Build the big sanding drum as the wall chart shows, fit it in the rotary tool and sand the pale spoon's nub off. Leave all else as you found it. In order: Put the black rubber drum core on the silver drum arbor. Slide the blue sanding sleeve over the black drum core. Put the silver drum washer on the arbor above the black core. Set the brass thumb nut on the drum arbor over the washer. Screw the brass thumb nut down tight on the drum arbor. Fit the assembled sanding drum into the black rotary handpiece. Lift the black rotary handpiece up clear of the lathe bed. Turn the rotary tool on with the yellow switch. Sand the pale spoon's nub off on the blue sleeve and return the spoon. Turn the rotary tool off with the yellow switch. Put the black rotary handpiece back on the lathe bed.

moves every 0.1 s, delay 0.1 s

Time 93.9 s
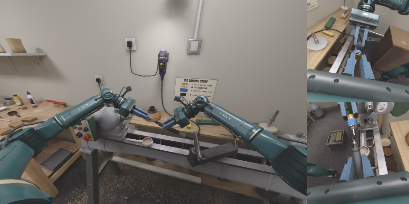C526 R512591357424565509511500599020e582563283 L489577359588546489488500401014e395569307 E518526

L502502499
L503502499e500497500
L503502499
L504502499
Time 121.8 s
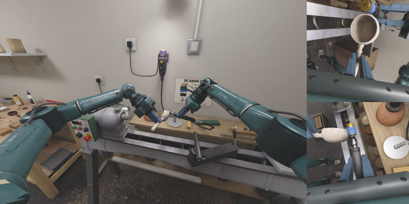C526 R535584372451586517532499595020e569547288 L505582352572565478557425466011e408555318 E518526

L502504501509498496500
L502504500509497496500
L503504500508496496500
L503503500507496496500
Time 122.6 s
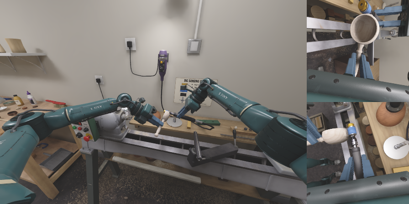C525 R535584372451586517532500595020e569547288 L508586352580560501555427458011e400557313 E518526

L506501500504492498500
L506501499503492498500
L506500499501491498500
L506500499500491498500
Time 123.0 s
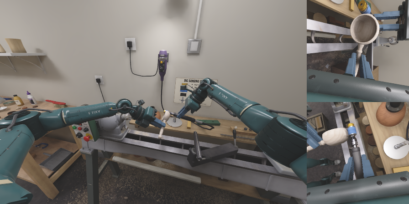C526 R535584372451586517532500595020e569547288 L511586351581557513557427463011e398555312 E518526

L506500500499491499500
L506499499498491499500
L506498499497491500500
L506498499496492500500
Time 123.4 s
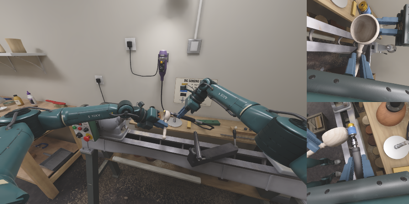C526 R535584372451586517532500595020e569547288 L513586351579557522561426473011e399554313 E518526

L505498500495493500500
L504498500495493500500
L504498500494494501500
L503497499493495501500
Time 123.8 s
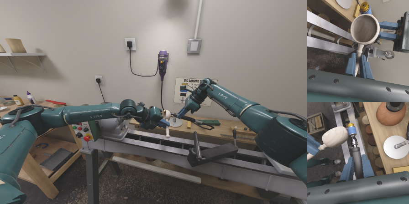C526 R535584372452586517532500595020e569547288 L515584350577559526563424484011e401552315 E518526

L502497500492496501500
L501497500492497501500
L500497500491498502500e505493504
L500497500491499502500
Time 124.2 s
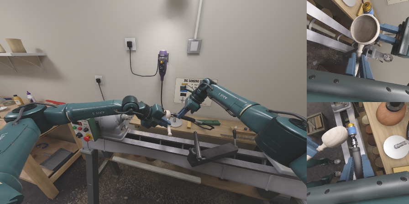C526 R535585372452586517532499595020e569547288 L516583350574563521565424497011e403551316 E518526

L499496500491500502500
L498497500491501502500
L497497501491503502500
L497496500492504501500
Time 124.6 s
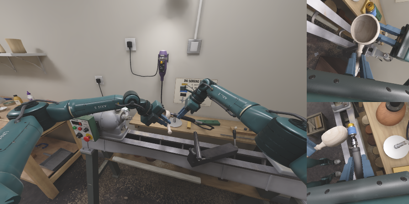C526 R535585372452586517533499595020e569547288 L515581350573567512567426504011e405550317 E518526

L496496500492505501500
L496496501492506501500
L495497501493507501500
L495497501494506501500
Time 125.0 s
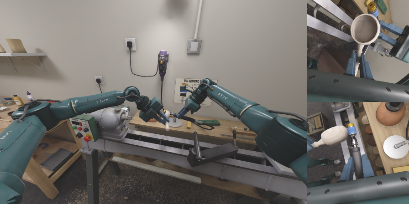C526 R535585372452586517533499594020e569547288 L513579350573568499568427507011e407550318 E518526

L497499500496504501500
hold
L500501500500501500500
hold
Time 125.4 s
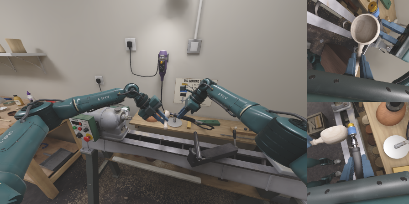C526 R535585372452586517532499595020e569547288 L513579350572569494569428506011e407551318 E518526

hold
L499501496
L497501493501501500500
L495502494504504499500
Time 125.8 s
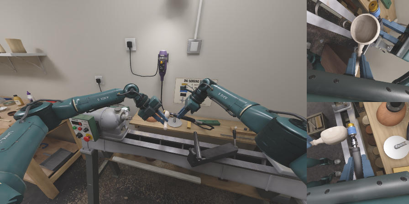C526 R535584372451586517532500595020e569547288 L512579349572569494569428506011e406551318 E518526

L495504497507507497500
L494505500509509496500
L494505501510510497500
L494505500509509497500
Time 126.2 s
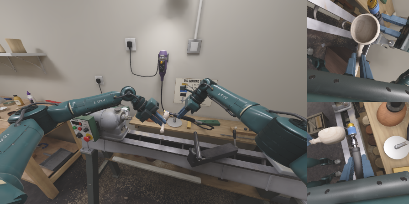C526 R535584372451586517532500595020e569547288 L509581349575566494565425488011e403553316 E518526

L496503500507507498500
L498502499
hold
hold
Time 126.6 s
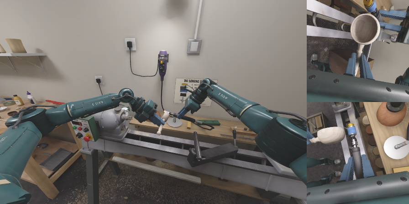C526 R535584372451586517532500595020e569547288 L508582349575565493563425479011e402555315 E518526

L500500500
hold
L503499500498495500500
L507498500497491501500
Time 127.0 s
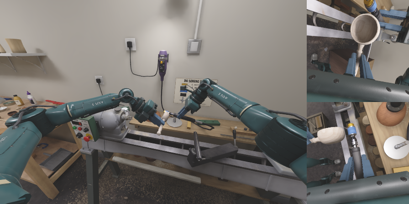C526 R535585372451586517532500595020e569547288 L509582349575565494564425482011e402554315 E518526

L509498500496488501500
L510498500495486501500
L510498500495485501500
L510497500496487502500e505487503
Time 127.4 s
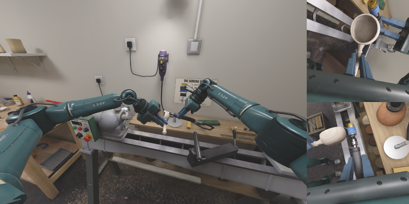C526 R535584372451586517532500595020e569547288 L513581349574567505567426500011e404552316 E518526

L508498501497490502500
L505499503498493501500
L503500504
L501499505499500500500
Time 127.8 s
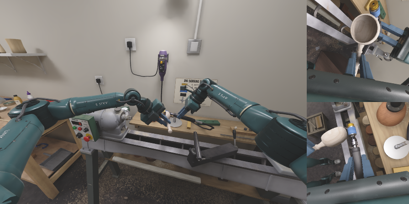C526 R535584372451586517532500595020e569547288 L515581349572568510568427510011e406549317 E518526

L498497504496503501500
L495496502492506501500
L494495502491508501500
L494495502492508501500
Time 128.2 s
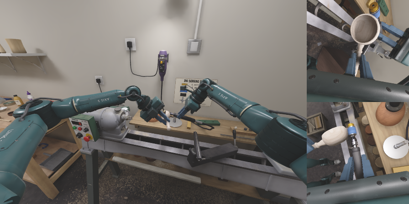C526 R535585372452586517533499594020e569547288 L514579350572570498569429511011e408549318 E518526

L494495501492508500500
L494496501493509500500
L494497502495508500500
L495498502497507500500
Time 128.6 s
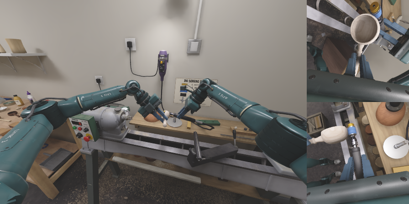C526 R535585372452586517533499595020e569547288 L511577351570569482571430510011e411550320 E518526

L495499501498507500500
L496499501498507499500
L496499502499507499500
L497500501499506499500
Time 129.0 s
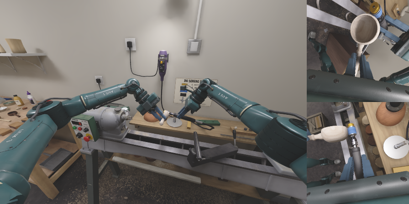C526 R535585372452586517533499595020e569547288 L509576352568568473571430505011e413551321 E518526

L497500501500506499500
L497501501501506499500
L497501501502505498500
L498501501502505498500
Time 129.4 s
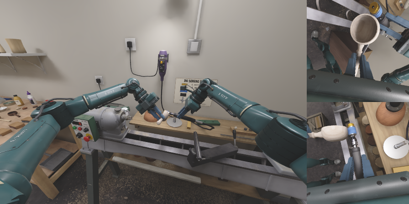C526 R535584372451586517532499595020e569547288 L508577352567567468570429498011e415552321 E518526

L497501501503505498500
L498502501503505498500
L498502501504504498500
L498503500505504498500
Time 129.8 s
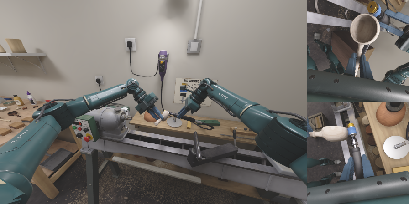C526 R535584372451586517532499595020e569547288 L507578352567567466568427491011e415553321 E518526

L498503500505504497500
L498503501506504497500
L498503501506503497500
L499503500507503497500
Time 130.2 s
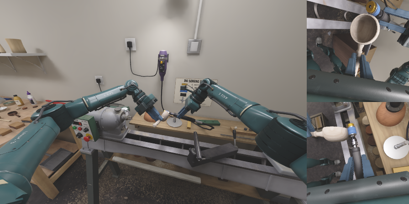C526 R535584372451585517532499595020e569547288 L506579353567567468565426481011e413554321 E518526

L499502496506501497500
L499501493505498497500
L501505493508494497500
L504508495511491496500
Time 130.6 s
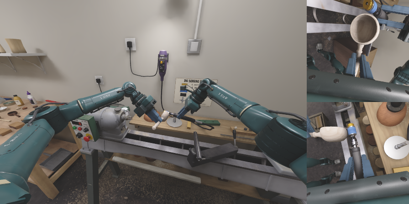C526 R535585372451586517532500595020e569547288 L506580351571567477562425476011e408555318 E518526

L506508496512491495500
L505506497510493495500
L502503498506496497500
hold
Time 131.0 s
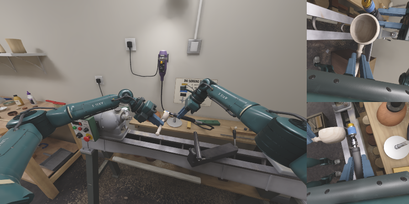C525 R535584372451586517532500595020e569547288 L508583349577564494560425472011e401557314 E518526

hold
hold
L501503501504501499500
L501506502509501497500
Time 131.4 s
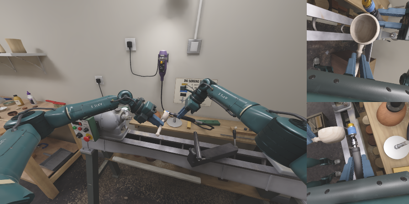C526 R535584372451586517532500595020e569547288 L508584349577564495560426470011e401557314 E518526

L501508502513501496500
L501507502513502495500
L502506502510502496500
L502504504507501498500
